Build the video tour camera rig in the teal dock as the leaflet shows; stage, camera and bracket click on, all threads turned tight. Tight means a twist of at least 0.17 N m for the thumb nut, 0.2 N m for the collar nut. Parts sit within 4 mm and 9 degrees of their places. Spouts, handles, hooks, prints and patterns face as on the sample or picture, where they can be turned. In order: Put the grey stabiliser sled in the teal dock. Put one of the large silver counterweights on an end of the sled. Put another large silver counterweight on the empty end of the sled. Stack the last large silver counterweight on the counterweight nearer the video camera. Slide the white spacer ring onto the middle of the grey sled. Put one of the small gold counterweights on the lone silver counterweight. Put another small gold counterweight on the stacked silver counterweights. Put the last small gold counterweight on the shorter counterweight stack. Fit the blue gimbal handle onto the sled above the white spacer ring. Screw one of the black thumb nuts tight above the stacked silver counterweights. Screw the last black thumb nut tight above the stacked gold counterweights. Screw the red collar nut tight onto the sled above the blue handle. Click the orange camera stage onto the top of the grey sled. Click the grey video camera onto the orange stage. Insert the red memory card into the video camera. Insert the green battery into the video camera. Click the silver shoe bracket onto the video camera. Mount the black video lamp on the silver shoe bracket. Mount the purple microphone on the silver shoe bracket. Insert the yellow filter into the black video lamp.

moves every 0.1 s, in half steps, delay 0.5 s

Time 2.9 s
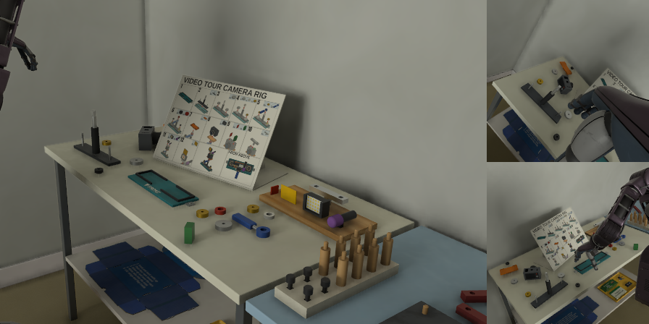C520 R332577642500600500567500575081t513490603i518589604m503590605r489590602l476588586e362507580

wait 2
Ri501500500r500491501l500498501
Rm501500500r500464495l502480506
Ri502500500m502500500r502446473l505455497
Rr502456456l506448473
Rl504466460
hold
Rl500500487
Rt500501500i500499500m500499500r500500495l500501495
R502492503502498503500r500500498l500500498
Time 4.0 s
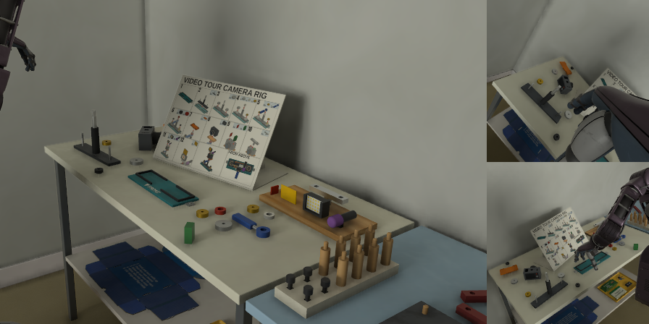C520 R332577642500600500567500574081t513490603i519589604m504590605r489555597l478567591e362507580

R505480509507496508500i500498501r500500497
R508478514511492514500t500503501i500498501m500497500
R511484519515488517500t500503501i500497501m500499500
R513492522517486520500t500505501i500496500m500495500e561520493
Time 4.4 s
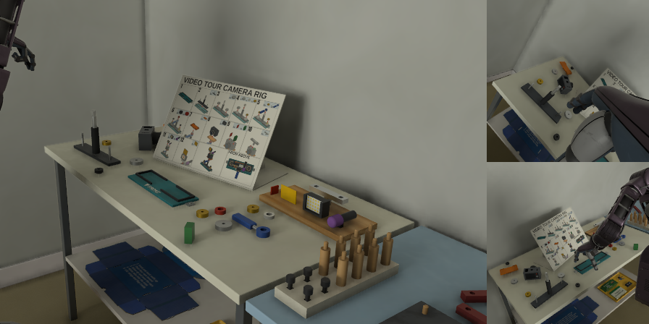C520 R332577642500600500567500574081t513489603i520589604m505590605r491533559l482533552e362507580

R513498522516486523500t500508502i500498501m500498501l501500499
R512500523516486523500t500521502i500493502m500491501r500500498l501500498
R514502524516486523500t500506501i500497501m500497500r500501500l501500500
R513502525516486523500t500515501i500490501m500491500r500501498l500500499
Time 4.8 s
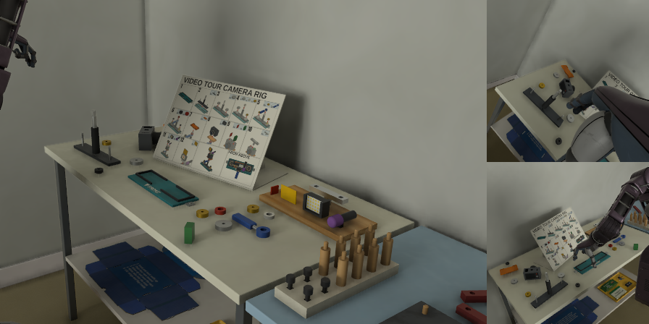C520 R332574643495600504565500576081t513491603i520587605m505588605r491533556l482533550e366507578

R512502523514486524500t500494498i500501498m500497499r500500501l500500501
R513502525514486524500i500499497m500496499
R514504524513486525500t500492498i500501497m500497499
R514508524513486525500t500500499i500500499m500496500
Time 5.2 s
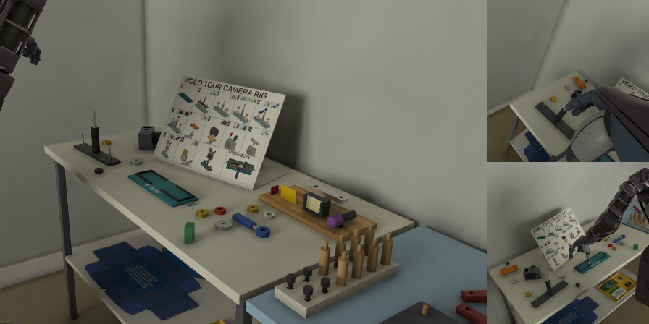C520 R335573648480597514557500582071t513501606i520583606m505584606r491533555l482533550e378512577

R512510523513486525500t500507500i500497500m500496500
R511514522512488523500t501521499i500490500m500490499r500500498l500500498e542542503
R510520520508490521500t500502500i500495500m500498500r500501500l500501500
R504518514507492515500t501514498i500492500m500493499r500500499l500500499
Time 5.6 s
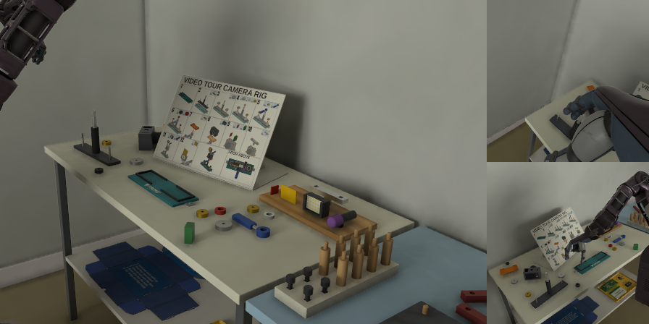C520 R337573653463591521549500587059t513505605i520577607m505577605r492534555l482533550e389518576

R500512507t499492500i500502500m500503501r500500501l500500501
hold
hold
Rm500502500
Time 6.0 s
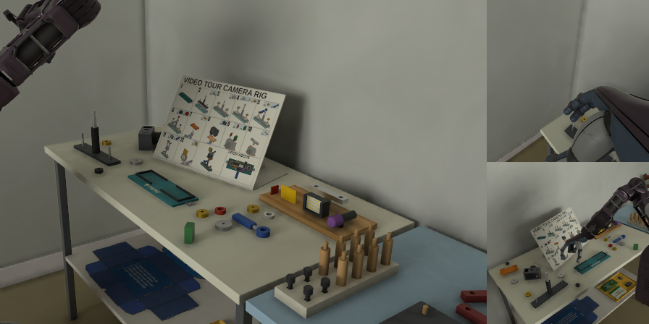C520 R339575657446581524540500592050t513510605i519573605m505571605r492533555l482533550e399527577

hold
hold
hold
R497498502
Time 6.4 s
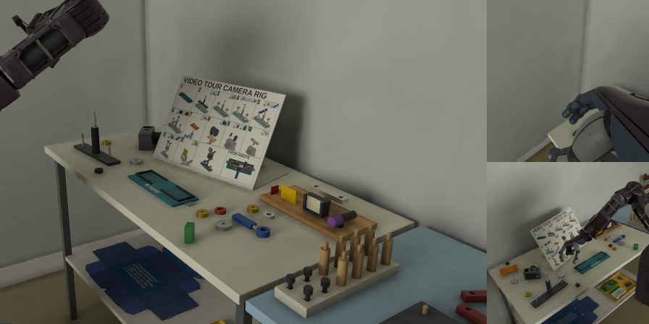C520 R340577659440576524537500593046t513512604i520570605m505570605r492534555l482533550e402531577

hold
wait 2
B501499500
B507495502
B518488505
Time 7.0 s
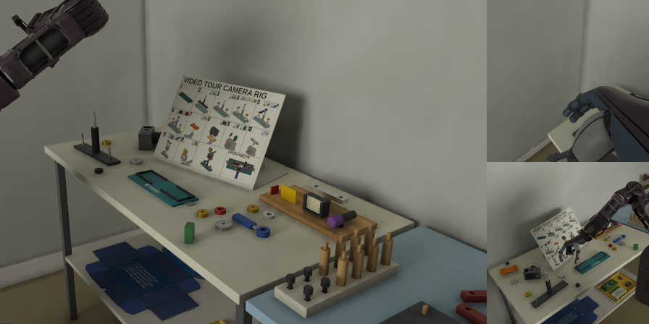C520 R340577659440577524537500593051t512508605i520571605m505571605r492534555l482533550e402531577

B531480508
B541474510
B547470512
B549468513
B549468513
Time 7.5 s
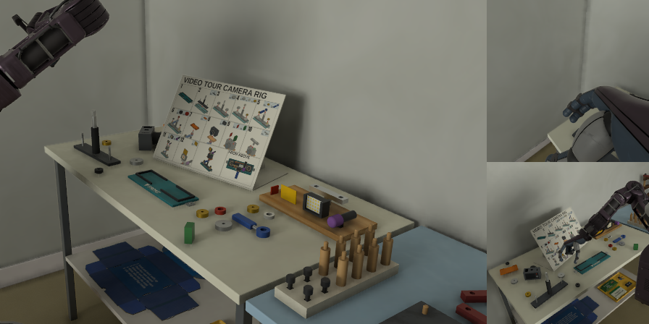C520 R341577660441577524537499593051t512508605i520571605m505571605r492534555l482533550e403531578

R497500499 B544471512
B537476510
B527483507
B515491504
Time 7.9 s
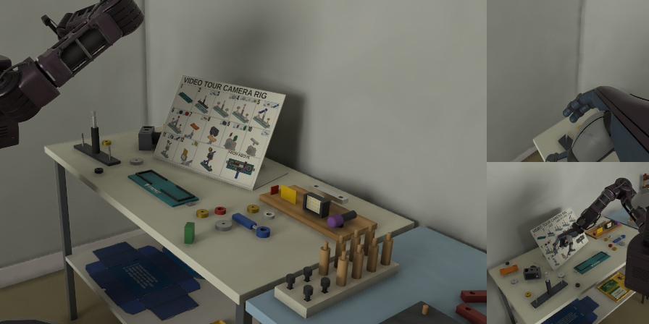C520 R360577667439577522534500594051t512508605i520571605m505571605r492534555l482533550e421531586

hold
hold
hold
hold
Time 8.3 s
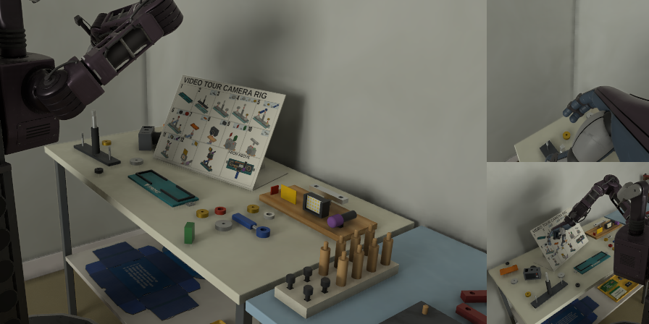C520 R378577675438576520531500595051t512508605i520571605m505571605r492534555l482533550e443531597

hold
hold
hold
hold
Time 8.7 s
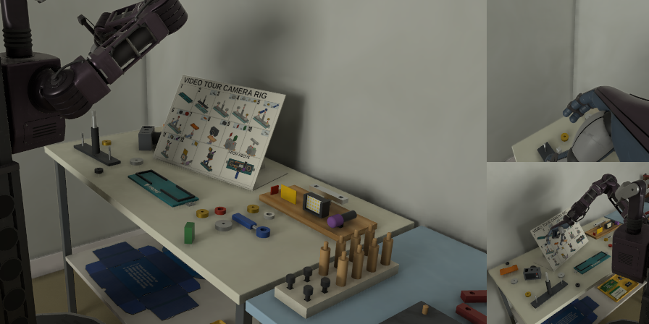C520 R378577675439577519530500595051t512508605i520571605m505571605r492534555l482533550e447531599

R500504507501496506500
R504514514503492512500
R511548522506488522500
R514580527509486530500
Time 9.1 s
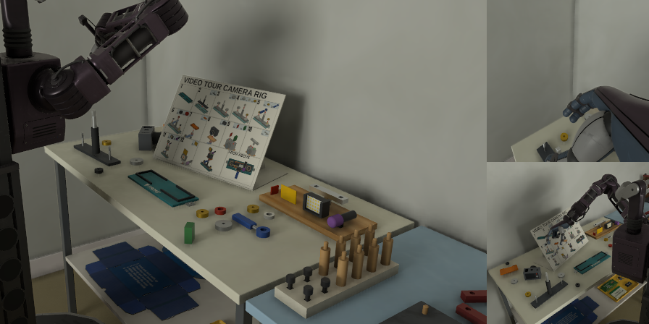C520 R379577675439577519530500595051t512508605i520571605m505571605r492534555l482533550e447531599

R514604531506484534500
R515606533504482535500
R512608532504482535500
R511608533504482535500
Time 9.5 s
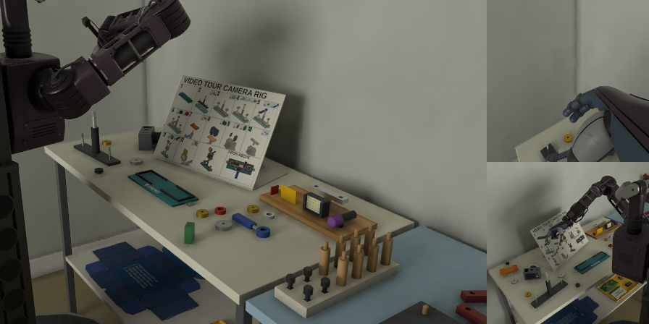C520 R379579677434573518527500596051t512508605i520571605m505571605r492534555l482533550e448534599

R511610533504484535500e478560548
R512608535503484536500e469570554
R512610532502484534500e463588555
R510606529501484532500
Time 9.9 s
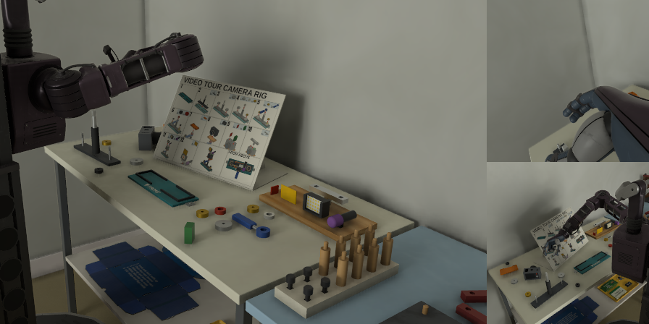C520 R382598683417555512515501599051t512508605i520571605m505571605r492534555l482533550e457556605

R506590522501488525500e464604529
R504568514500492516500e473592514
R501538506500496507500
hold
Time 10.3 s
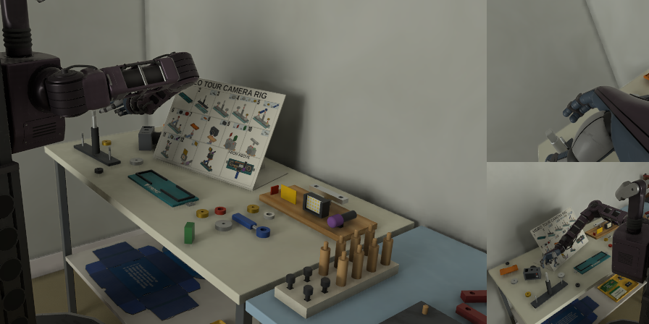C520 R385619690406533503503500600051t512508605i520571605m505571605r492534555l482533550e453570614

R498500501
R498498501500502500500
hold
R490500499
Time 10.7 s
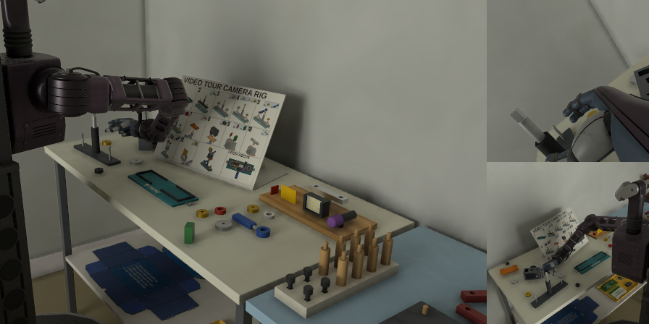C520 R386635693402518495495500600051t512508605i520571605m505571605r492534555l482533550e446588621

R477504500
R463506501
R458506500
R457506498
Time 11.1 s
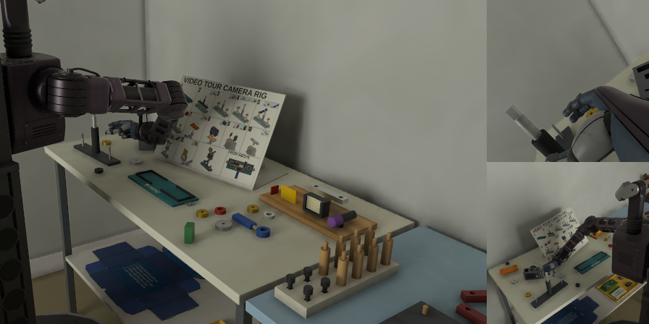C520 R386636693402518495495500600051t512508605i520571605m505571605r492534555l482533550e445591621

R458506497
R470504497
R483502499
hold
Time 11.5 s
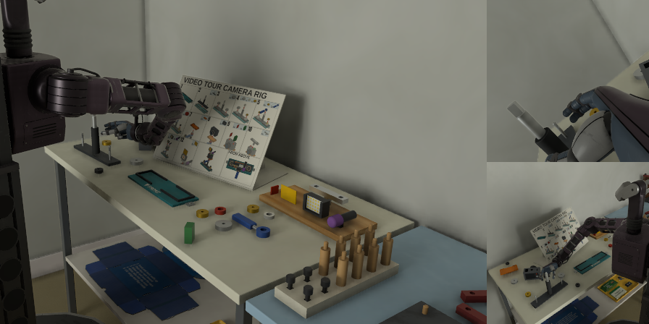C520 R382637694402518496495500600051t512508605i520571605m505571605r492534555l482533550e444592622

hold
Rt501505500i500495500m500495500
hold
Rt500505500i500495500m500495500
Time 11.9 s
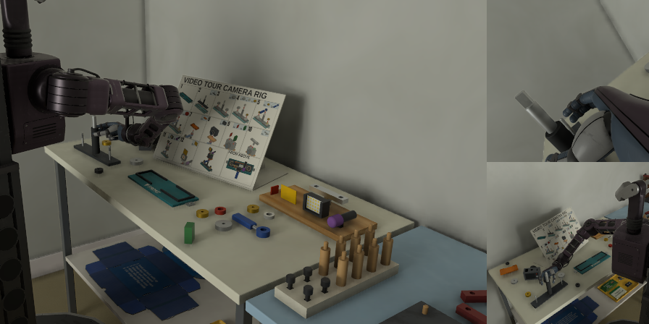C520 R375638693402518496495500600051t512508605i520571605m505571605r492534555l482533550e442594623

Rt500504500i500495500m500495500
Rt500504500i500495500m500495500
Rt500504500i500495500m500495500
Rt500504500i500495500m500495500
Rt500504500i500495500m500495500
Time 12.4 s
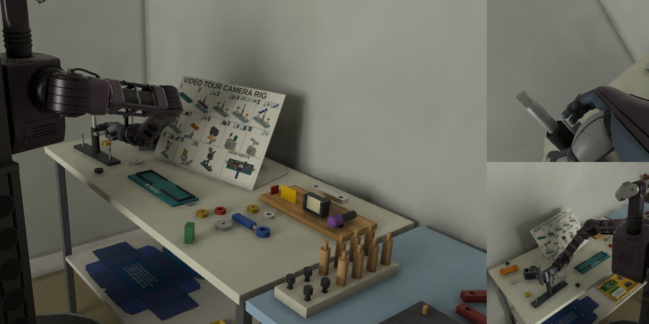C520 R375638693402518496495500600043t513511605i520567605m505567605r492534555l482533550e442594623

Rt500504500i500495500m500495500
Rt500504500i500495500m500495500
Rt500505500i500495500m500495500
Rt500499500i500495500m500495500
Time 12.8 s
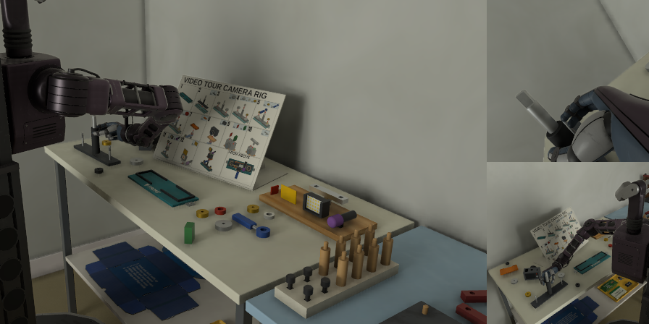C520 R375638693402518496495500600034t513516605i519561605m505562605r492534555l482533550e442594623

Rt500502500i500499500m500499500
Rt501512497i500495498m500496498r500500499l501500499
Rt502523493i499492497m500492496r500500497l501500498
Rt503528490i498489496m500489495
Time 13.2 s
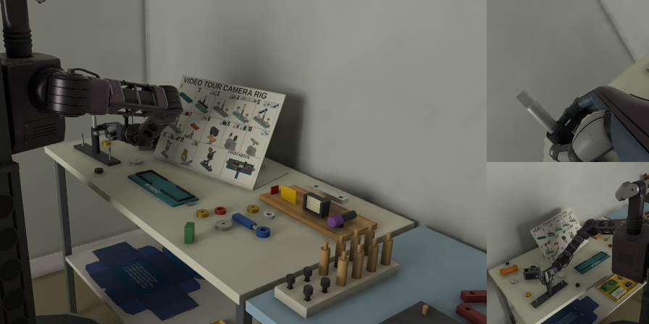C520 R375638693402518496495500600024t513519605i520555605m505556605r492534555l482533550e442594623

Rt502526491i498488496l501500498
Rt502526491i498487496m499488495r500500498l500500498
Rr500500498
Rr500500498l500500498
hold
R499498498t503526491r500500498l500501498
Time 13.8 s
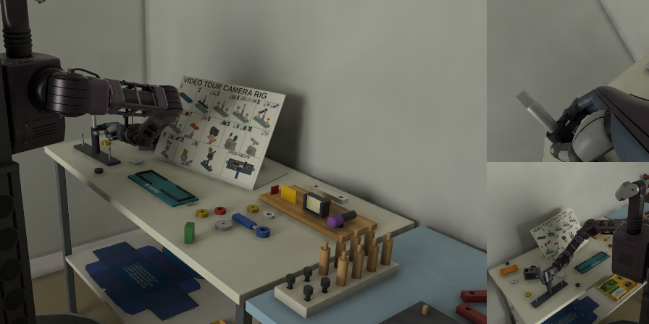C520 R375638693402518496495500600020t513521604i519554605m506554605r492534553l482533548e442594623

R499484498
R504468495
R522454478501502502500r500501498l500501499
R543454455
R559466439
R565476433500502500500
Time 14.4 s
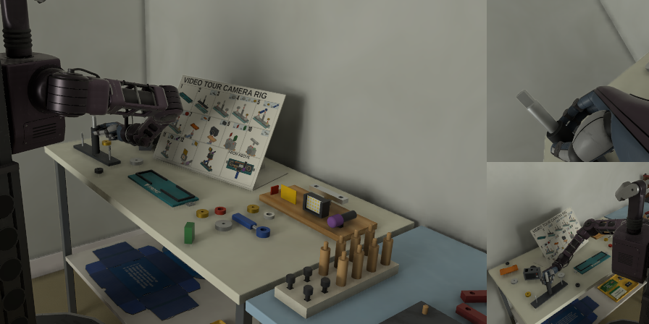C520 R375638693402518496495500600020t512521604i519554605m505554605r492533550l482533545e442594623

R565484430
R567486429t506526491r500501499l500501499
R568484431500500500500
R567486432500502500500
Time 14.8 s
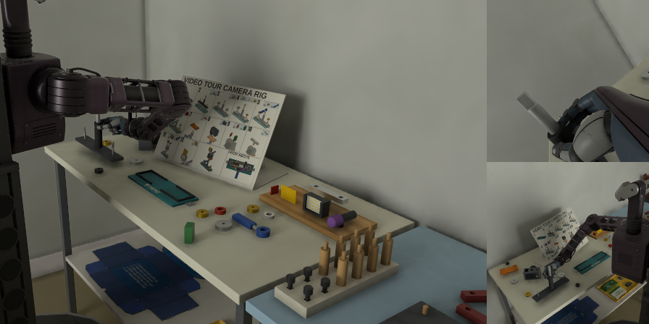C520 R380630688402517497497500600020t511521604i519553605m505554605r492534548l482535544e448589618

R567486432
R567486432500502500500
R567484429
R565484430500502500500
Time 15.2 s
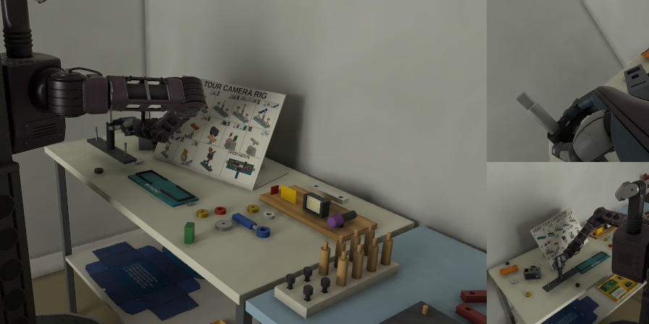C520 R394627674402518498498500600020t511521604i519553605m505554605r492535547l482535543e459584605

R567486432
R567486432
R567488432500500500500
R568488431500502500500
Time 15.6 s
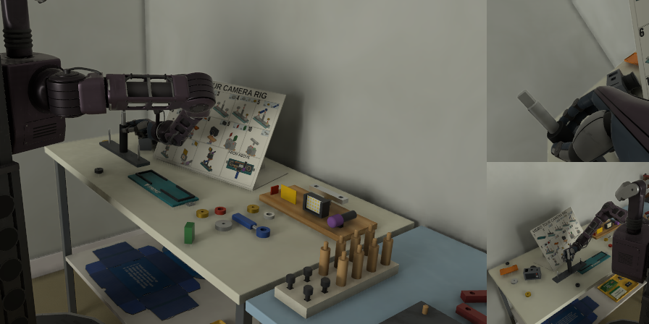C520 R407625661402518500500500600020t512521604i519554605m505554605r492535547l481536543e466579591

R570494430
R568502431500502500500e500504430
R563518434500502500500e499522436
R557532440e499532452
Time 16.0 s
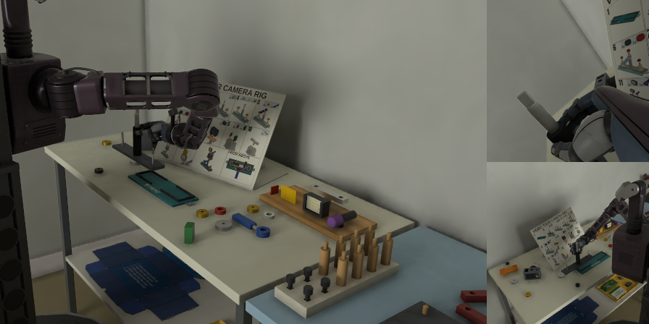C520 R420622647402518502502500600020t512521604i519554606m505554605r492535547l481536543e470574576

R541546456498502501500e498530480
R523550477
R507536491
hold
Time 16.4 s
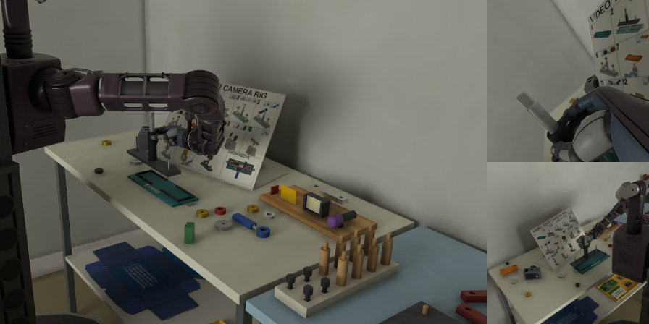C520 R434622634402518504504500600020t512521604i519554606m505554605r492535547l481536543e470572562

hold
hold
R499498498504502500500
R500500496507504503500
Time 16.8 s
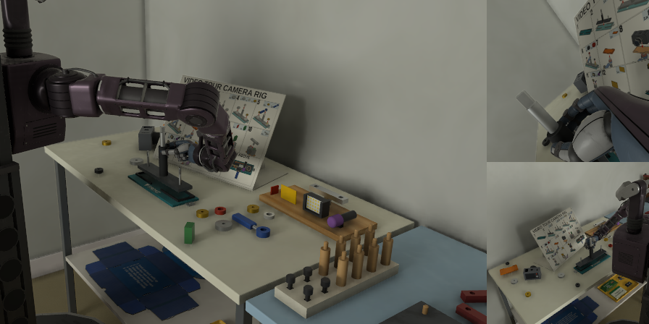C520 R442631626402517505505500600020t512521604i519554606m505554605r492535547l481536543e470578557

R500500496507502503500
R499502498504500502500
R498502501503498501500e499514498
R497502499e499514494
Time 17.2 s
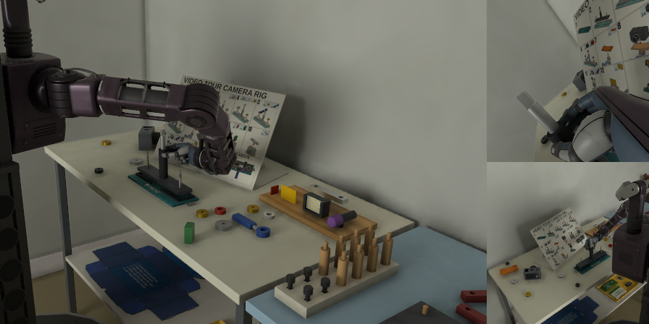C520 R442632626402517505505500600020t512521604i519554606m505554605r492535547l481536543e470579558

R497502499500502500500
R499502498
R501500497
R501500495
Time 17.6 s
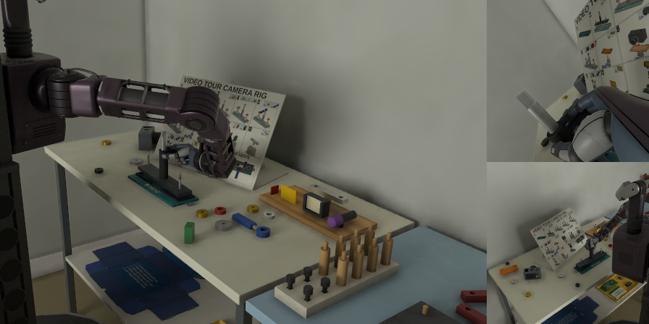C520 R442633625401515506506496600020t512521604i519554606m505554605r492535547l481536543e470580557

R501502495
R500502496499498498500
R497504499496498498500
R497504502495500496500
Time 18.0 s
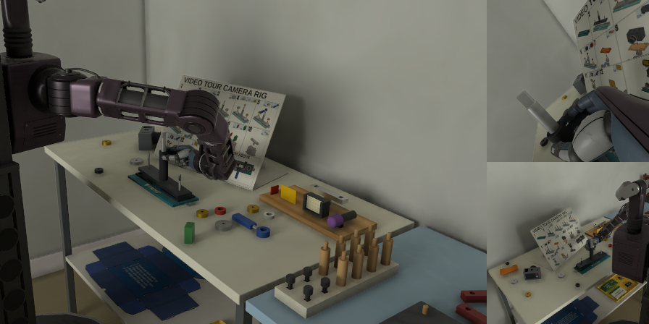C520 R442634625401515507507496600020t512521604i519554606m505554605r492535547l481536543e470582556

R495506503495500496500
R497506502495500496500
hold
Rt505525491i499486495r499501500
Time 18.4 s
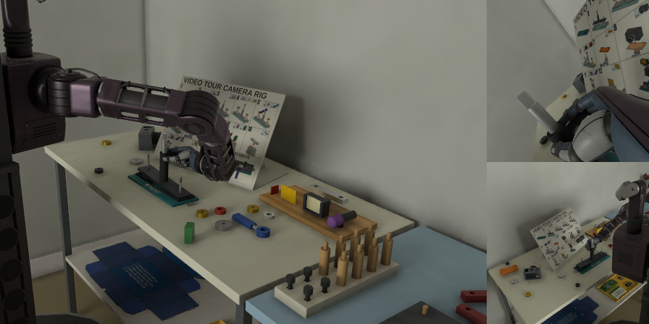C520 R442634624401515506506496600020t512521604i519554606m505554605r492535547l481536543e470583556

hold
hold
R499500498t502513497i499493498m500493498
Rt499500500i499500500m499500500r501499500
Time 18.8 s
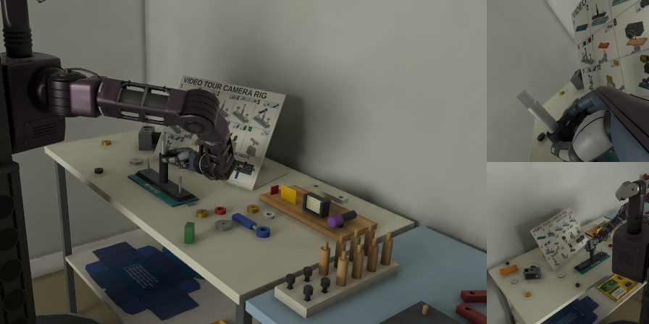C520 R442636625402518506506499600020t513522604i519554606m505554605r492535547l481536543e470582557

Rt500498500i499502500m500502500
Rt500496500i499504500m500504500
Rt500491499i500511499m500510499r500500501l500500501
Rt500486500i500518499m500518499r500499505l501498504
Rt500489500i500513499m500513499r500499504l500499503
Rt500494500i500506500l501498504
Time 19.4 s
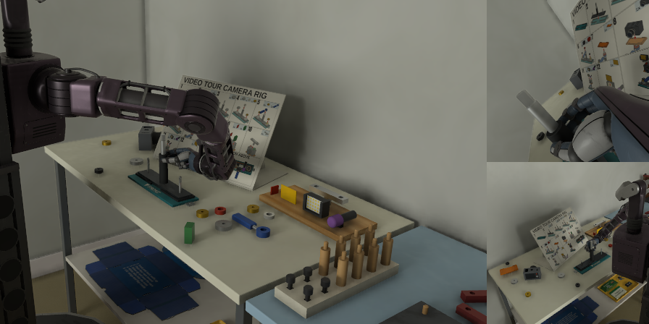C520 R442636625402518506506500600022t513521605i520555606m505555606r491536547l481536543e470582557

Rr500500502l500500503
Rm500499500l500500501
R505498501l500500501
R519496500r499500502l500500501
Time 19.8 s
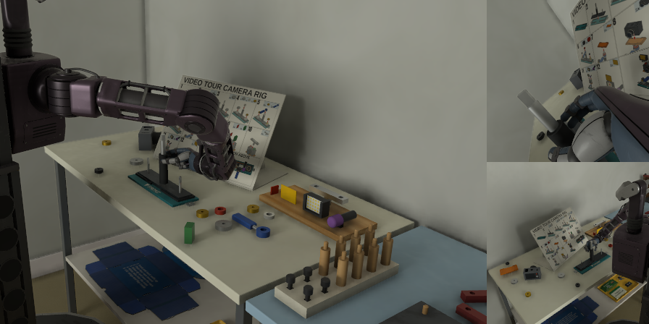C520 R442636625402518506506500600040t513513604i520566606m505565605r492535548l482535544e470582557

R532494499
R543490498l500500501
R543490498r500500502
R541490499
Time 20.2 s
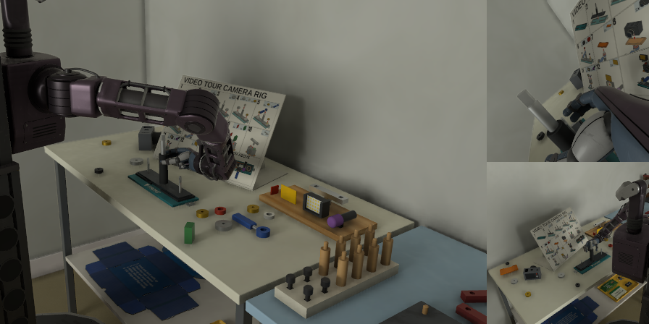C520 R442636625402518506506500600053t512507604i520572605m505572605r492534552l482534548e470582557

R528494500
hold
R502498499
hold
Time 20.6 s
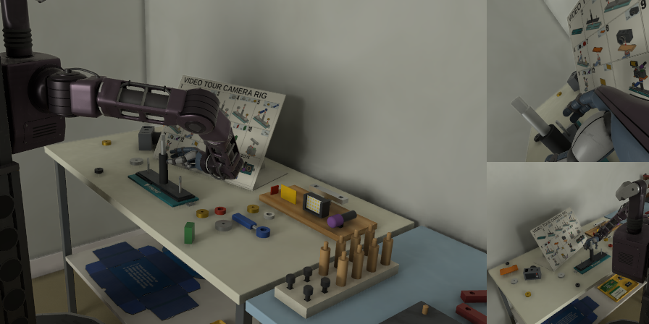C520 R448635625402518506506500600052t512507604i520572605m505571605r491534554l482534549e470582558

hold
hold
R498490501e499488503
R498474501e499472503
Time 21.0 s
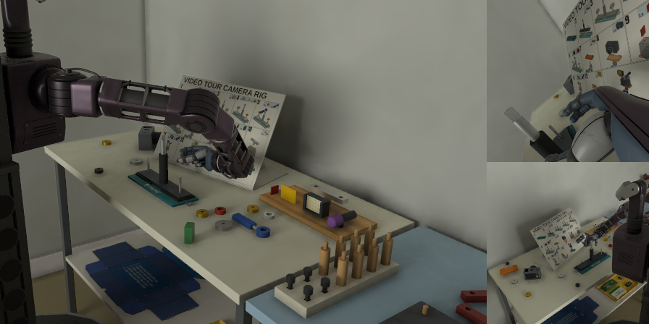C520 R454634624402518506506500600052t512507604i520572605m505571605r491534556l482534549e470582559

R496456500e500456500
R496446500e500450496
R497440499e499446494
R500442500e500446496
R498454501e500456500
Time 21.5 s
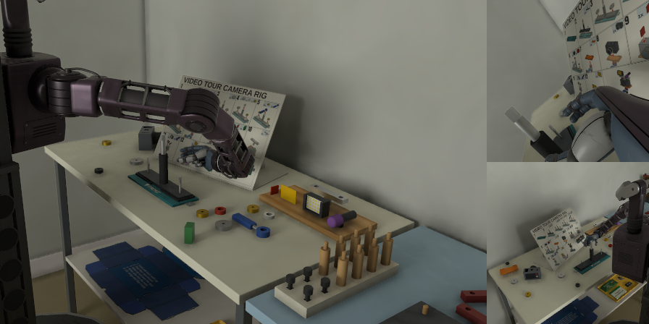C520 R454633624402518506506500600052t512507604i520572605m505571605r491534556l482534549e470582559

R498468501e499468503
Re500480507
hold
hold
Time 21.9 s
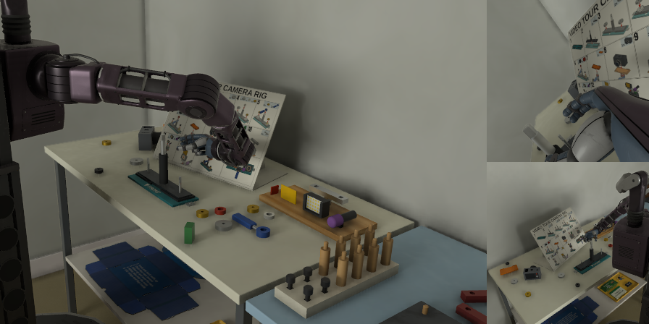C520 R454623624402518506506500600052t512507604i520572605m505571605r491534556l482534549e470572559

R497498499
hold
hold
R493478509500502496500
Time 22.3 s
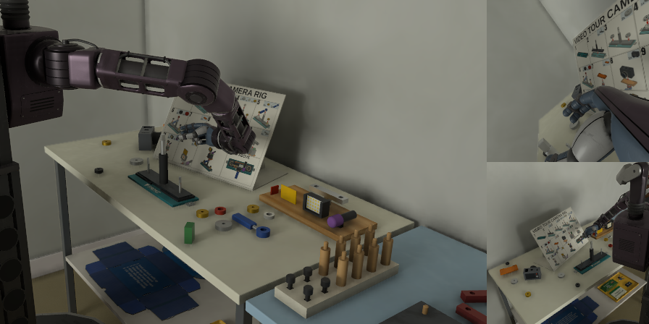C520 R454616624402518506506500600052t512507604i520572605m505571605r491534556l482534549e470565559

R489460521498506489500m500501500
R479458538498512480500
R472466554497518472500t500499500i500501500
R466474564497520467500
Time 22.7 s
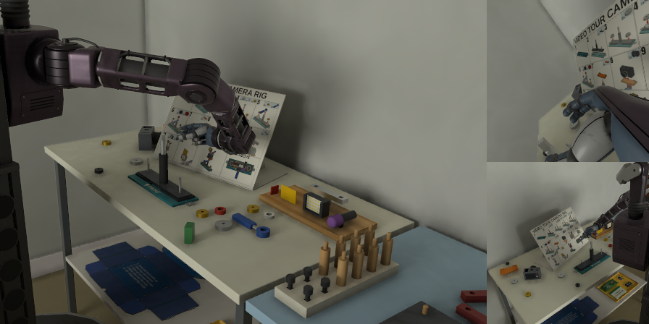C520 R454616624402518506506500600052t512507604i520572605m505571605r491534556l482534549e470565559

R466476567496522465500
R466478567493522465500
R466480567491522466500m500501500
R466480567492522467500e496448535
